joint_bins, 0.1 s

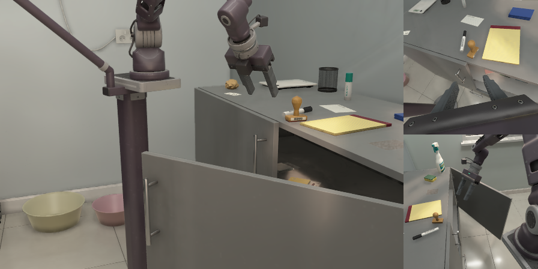R joints 26 49 46 94 7 53 -101, 495 122 977, -18 60 -78, 96 28 -1, 61. Camera 1317 -717 1168, -77 59 -26, 61 79 -1

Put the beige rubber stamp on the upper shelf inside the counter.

121 131 132 126 131 123 131 141
